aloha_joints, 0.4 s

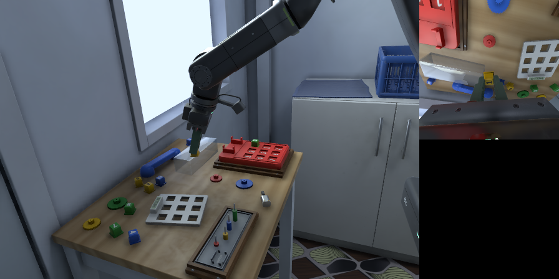R joints -5 45 76 -3 42 -4, 686 -15 100, 30 -1 -95, -19 98 -6, 18. Torso joints 377. Camera 372 647 430, 35 -85 -39, -94 -34 -8
[-0.092, 0.784, 1.319, -0.050, 0.738, -0.072, 0.16, 0.377]

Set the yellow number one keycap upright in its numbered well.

[0.032, 0.715, 1.389, 0.149, 0.799, -0.881, 0.11, 0.377]
